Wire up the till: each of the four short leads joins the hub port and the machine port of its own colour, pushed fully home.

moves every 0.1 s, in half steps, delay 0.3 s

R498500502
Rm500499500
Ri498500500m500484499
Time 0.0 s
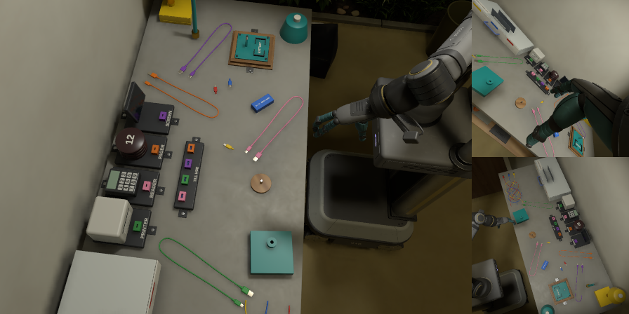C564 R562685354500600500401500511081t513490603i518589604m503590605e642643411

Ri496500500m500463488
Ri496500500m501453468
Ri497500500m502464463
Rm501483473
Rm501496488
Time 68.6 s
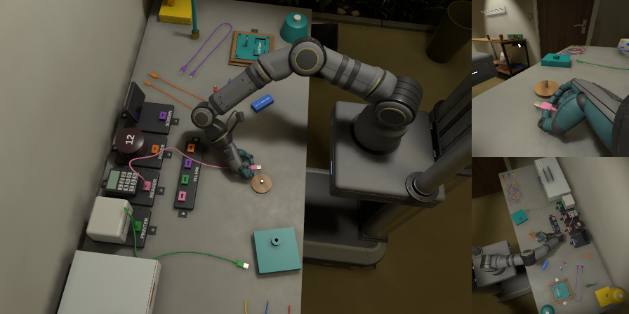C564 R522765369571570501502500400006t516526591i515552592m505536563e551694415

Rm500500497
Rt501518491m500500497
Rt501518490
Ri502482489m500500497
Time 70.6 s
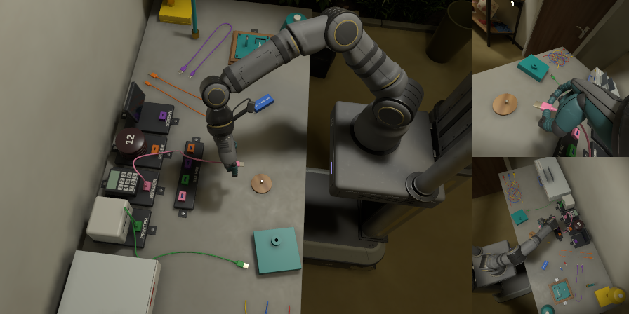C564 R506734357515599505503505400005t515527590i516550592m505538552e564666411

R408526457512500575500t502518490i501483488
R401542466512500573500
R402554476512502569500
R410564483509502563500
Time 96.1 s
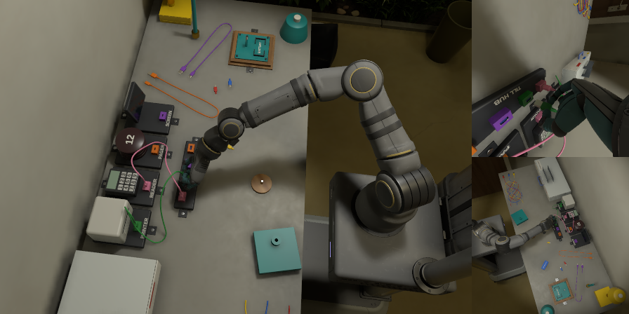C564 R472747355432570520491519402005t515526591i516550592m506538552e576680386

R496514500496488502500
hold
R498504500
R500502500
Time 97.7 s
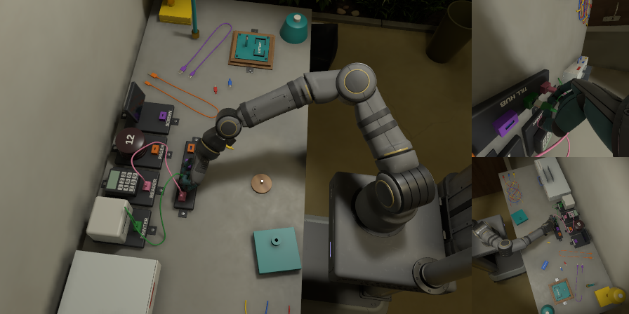C564 R471751355429569512497515401005t515526591i516550592m506538552e576687389

R498502498501500506500
R502502498501498512500
R504500498501498516500
R506500498501498516500
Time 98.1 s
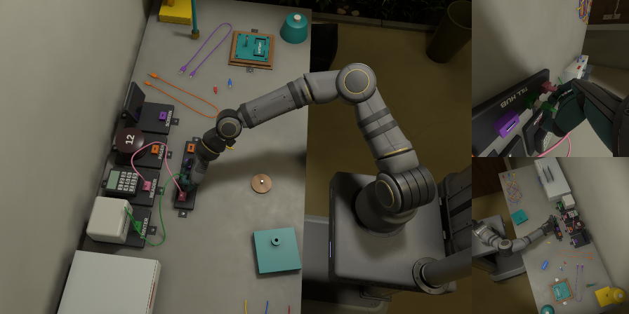C564 R471751355429569513496514401005t515526591i516550592m506538552e576688389

R506500498499500514500
R504502500489500513500
R504502504477500512500
R505504508467500513500
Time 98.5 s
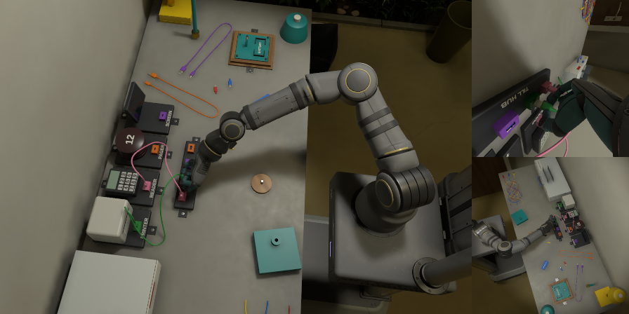C564 R471751355425565513496515401005t515526591i516550592m506538552e578689391

R505504512463500515500t503511495i501490494m500500501
R505504510473500512500t503513494i501488493
R502502506483500507500t504515492i502487491
Rt503517491i503485490
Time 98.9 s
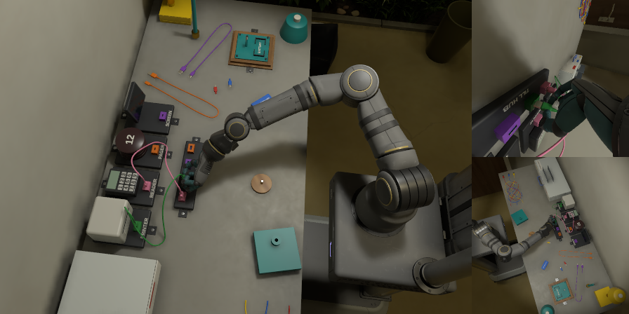C564 R472751355420560507495506400005t514526591i516550592m506538552e581697394

Rt503518490i503484489
Rt503519489i504483488
hold
hold
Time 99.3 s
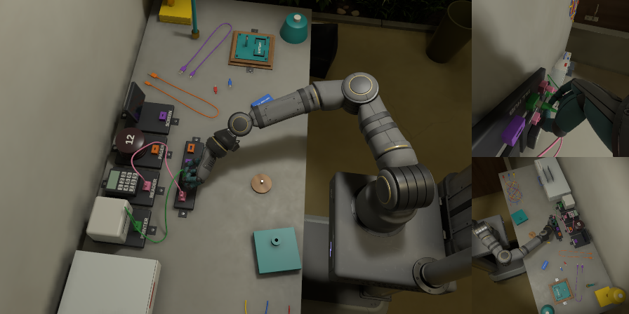C564 R472751356417556500495493400005t515526591i515550592m506538553e585707396

hold
hold
R500506498500502498500t504523486i505480485
R498510498502502496500t504523485
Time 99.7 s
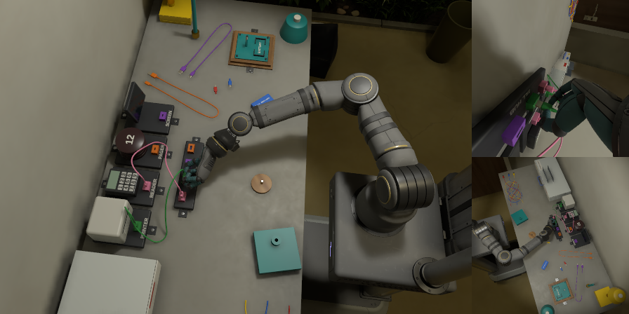C564 R472751356417556500495493400005t515526591i515550592m506538553e585707396

R498514498i505479484
R498516498
R498518498
R498518498
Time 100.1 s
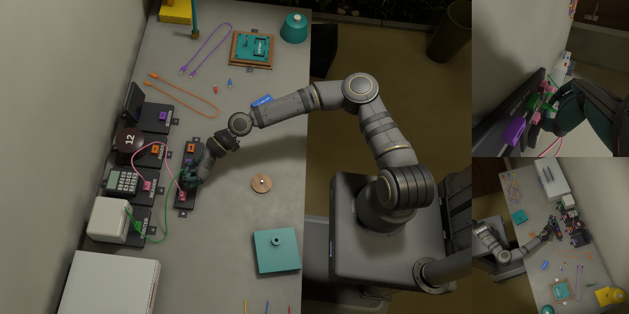C564 R472752356417556501494493400005t515527591i515550592m506538553e585707396

R498520498
R498522498
R498524500
R498524500t504522486
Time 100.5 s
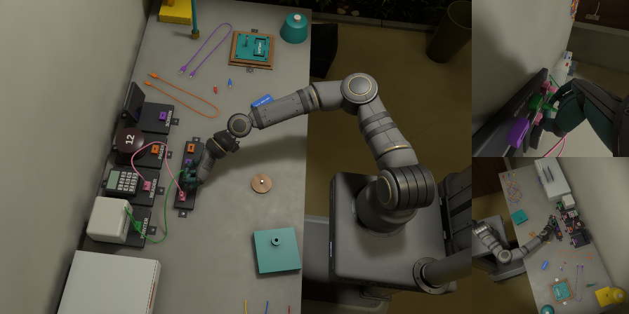C564 R472753356418557501494494400005t514527590i515550592m506538553e585707396

R498522498
R498518498
hold
hold
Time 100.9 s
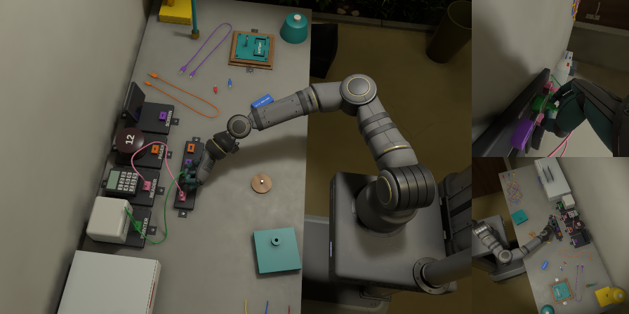C564 R472755356418557501494494400004t512528589i515551592m506538553e584708396

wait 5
R498510498t503511495i502487493
R498506498t500501500i500499500
R498504498t500499500i500501500
R496500500t501498500i500502500
R498488498504504496500t501498500i500502500
R498476498505506490500t500497500i499503500
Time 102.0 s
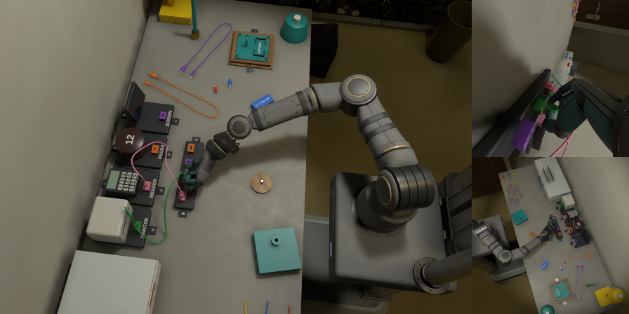C564 R472755356418557501494494400004t510528589i515550592m506538553e584708396

R500466498509508485500t500497500
R500462500509508485500
R500470500507506489500t502500501m500499503
Ri500500499m500498506
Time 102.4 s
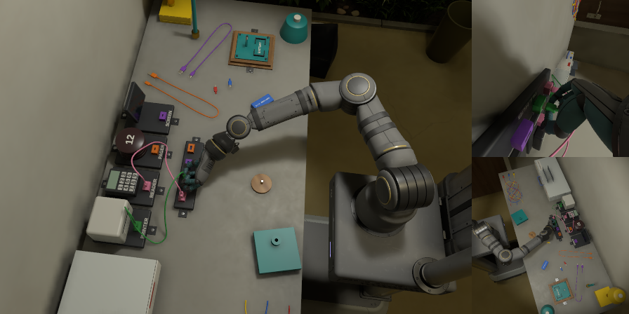C564 R472754356419559503493495400008t511525589i515553593m506538553e584705396

Rt503501501m500498506
Rm499500506
hold
Rm500501503
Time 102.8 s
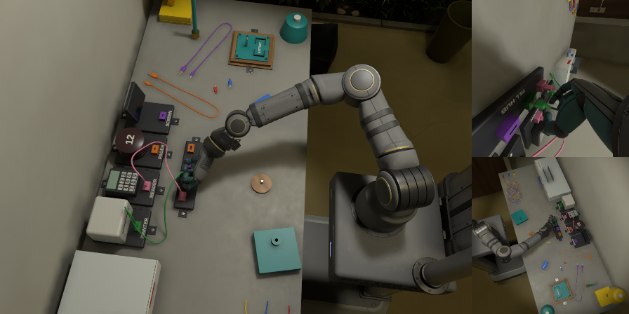C564 R472750356423564508489499401010t512524590i514555592m506537555e582695394

Rm500500502
Rt501502500i501497500
Rt501504500i501495500
Ri501495500
Rt500503500i500495500
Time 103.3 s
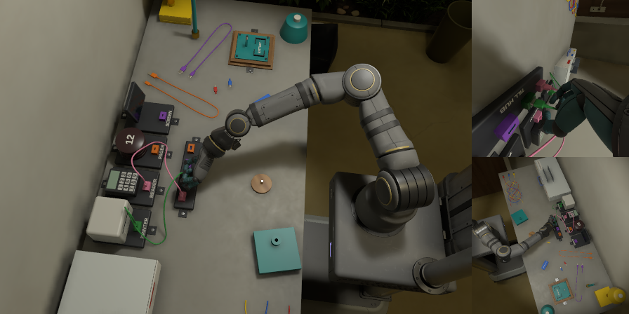C564 R472749356424564508489500401009t514524590i514555592m505537561e582695394

Ri500495500
Ri500495500
Rt500502500i501495499
Rt500503500i500500499
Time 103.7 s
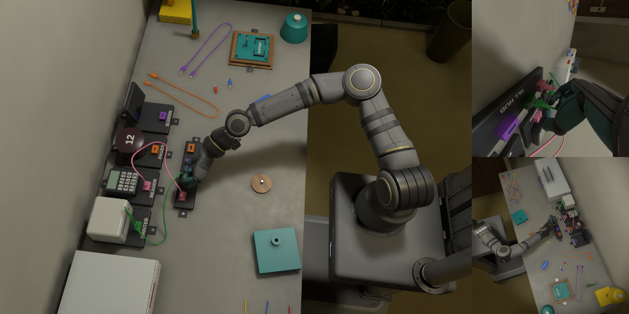C564 R472749356424564508489500401003t515528590i515550592m505536562e582695394

Rt500504500
R500500500t500504500i500501500
Rt500502500
Rt501505497i501493497m500500499
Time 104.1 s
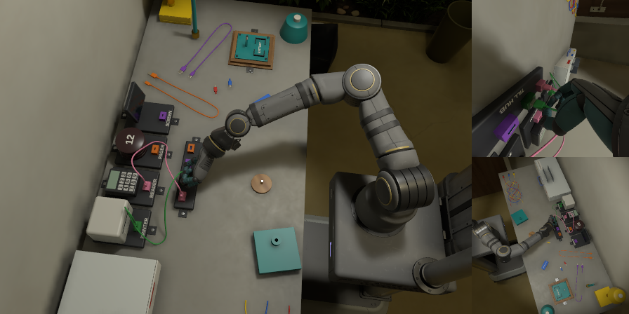C564 R472749356424564508489500401000t515530590i516546592m505536562e582695394

Rt502512492i503487492m500500497
Rt503517488i504483488
Rm500500497
R500504500m500500497
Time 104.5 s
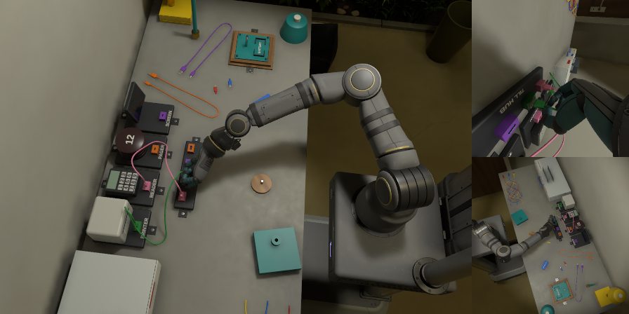C564 R472749356424564508489500401000t515532591i516547592m505537562e582695394

R498508500
R498512500m500500497
R498514500500500498500
R498516500
R500520502m500500498
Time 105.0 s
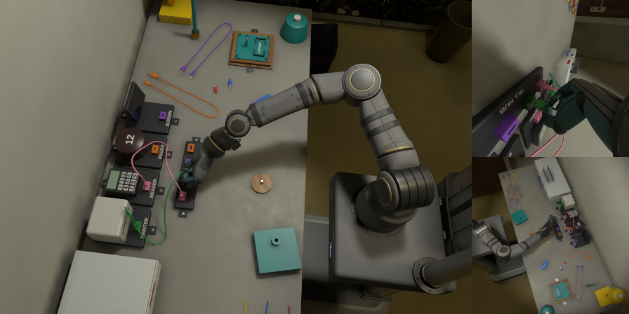C564 R472749356423564508489500401000t515533590i516545591m505537557e582695394

R498522502
R498524502
R498526500t503516491m500501498
R498524500
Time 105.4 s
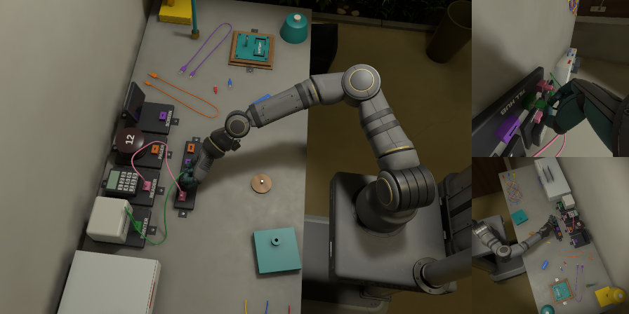C564 R472750356424564508489500401000t515533590i516545591m505537555e581695394

hold
R498522500
hold
hold
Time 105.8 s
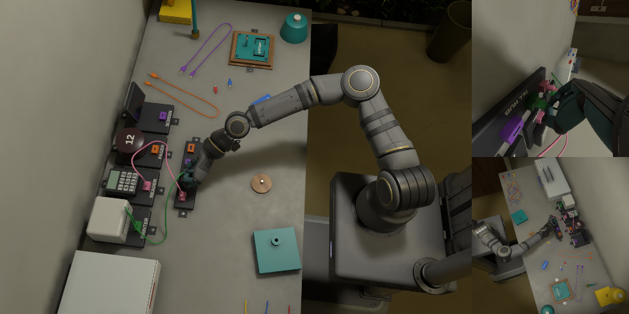C564 R472751356424564508488499401000t514534589i516545591m505538553e581696394

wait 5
R500510500t503514492i503486491m500500501
R500500502500500500500t502506497i501494496m500499504
R500498502t501496501i500504500m500498507
R502494502t501493502i499507501m500499505
R514480503t501492502i499508501m500500503
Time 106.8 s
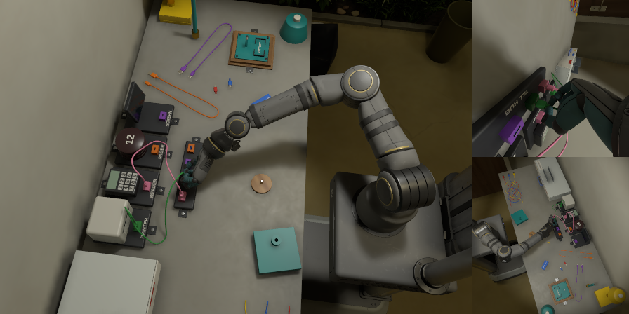C564 R472751356424564508488499401000t514533589i516545591m505538553e581696394

R528460504500502502500m500500503
R548440516500514500500t500498500i500502500m500501504
R559428529500530500500
R558432543500550500500i500499500
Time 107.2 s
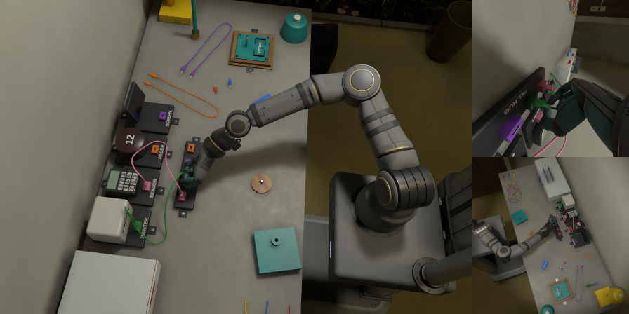C564 R473750356424564508488499401005t515527591i515553592m505536559e582696394

R551444556500566500500m500500501
R540458567500576500500
R533470578500580498500
R526480588500580498500
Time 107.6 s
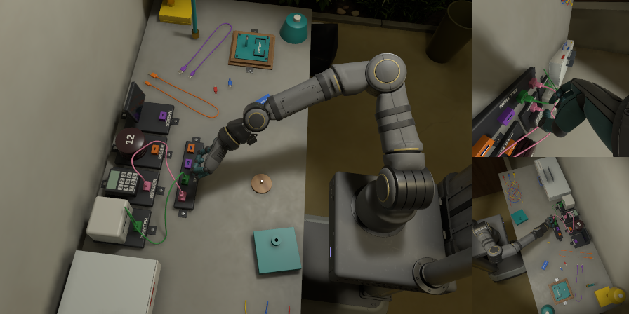C564 R481739361426564521472499404007t515526590i515553592m505537562e592684393

R518486597498580498500
R512492599489578491500
R506494598478572482500
R502498594466568479500
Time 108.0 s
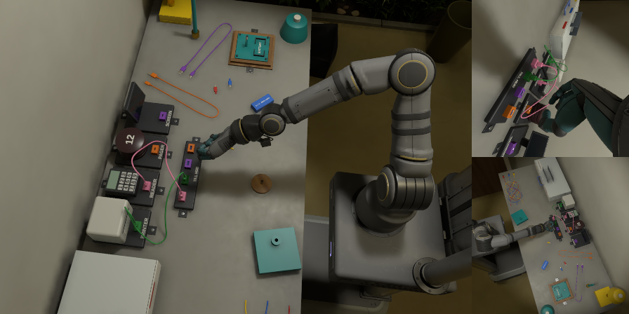C564 R487735374442565549435499424007t515526590i515553592m505537563e596662380

R498502593458566477500
R497508589454564482500
R495510587453564486500
R495518585451562490500
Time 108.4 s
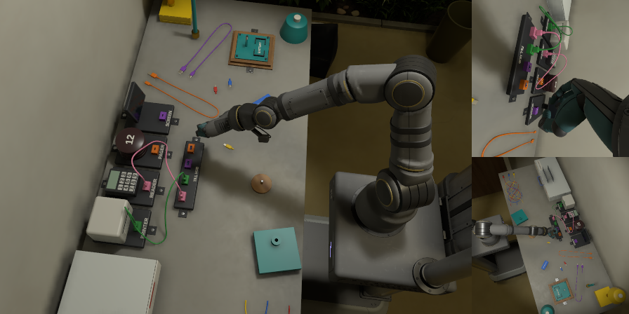C564 R489736389469575558411499454007t515526590i515553592m505537563e588653364

R495526583451562492500
R497534581450562496500
R498538574450564500500
R500544566450562504500
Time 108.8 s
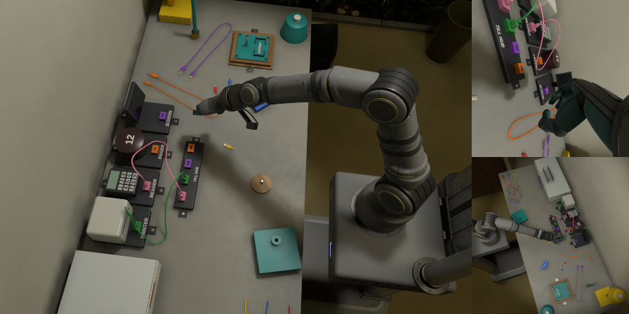C564 R489738402493591542401499486007t515526590i515553592m505537563e577653357

R499546558453560508500
R500548548457556512500
R501548540461552513500
R500552528469542513500
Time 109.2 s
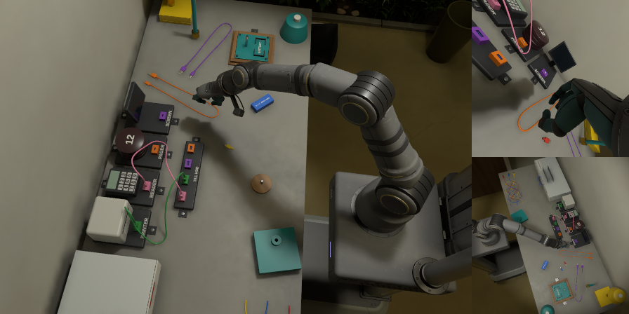C564 R489744412503599516402500520007t515526590i515553592m505537563e569660359

R500552520477532512500
R499538512487520507500
R500522504
hold
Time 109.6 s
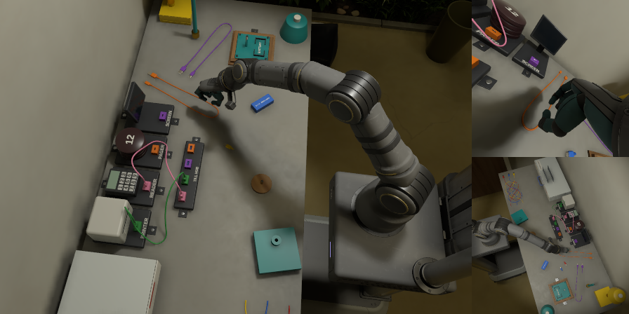C564 R489752418498600495411500545007t515526590i515553592m505537563e565666365

hold
hold
hold
hold
